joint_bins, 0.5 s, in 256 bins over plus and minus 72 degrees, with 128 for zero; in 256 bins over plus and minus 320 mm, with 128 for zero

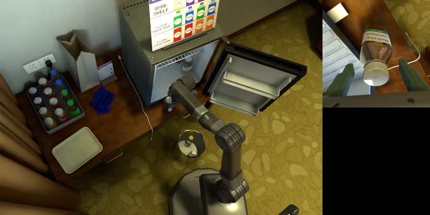R joints -34 36 61 13 74 -58, 563 322 900, 1 26 -97, -100 1 0, 73. Torso joints 270. Base. Camera -70 536 2343, 38 -10 -92, -6 -99 9

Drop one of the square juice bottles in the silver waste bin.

128 128 128 128 128 128 75 128 128 128 128
